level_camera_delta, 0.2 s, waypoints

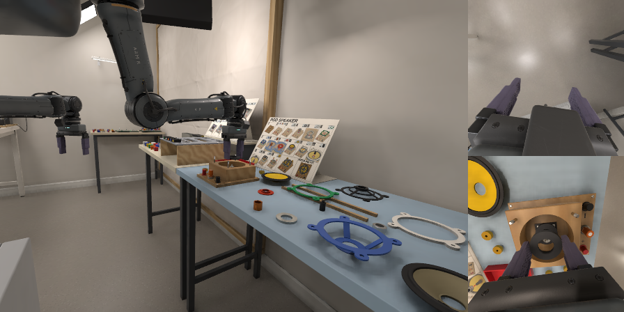R 4 156 871, 0 100 0, -78 0 -63, 57. L -714 181 946, 0 100 0, 100 0 -1, 94. Camera 1055, 1 18 98, 100 -4 0

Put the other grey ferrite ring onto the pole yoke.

R495512505500500500490 L500500500
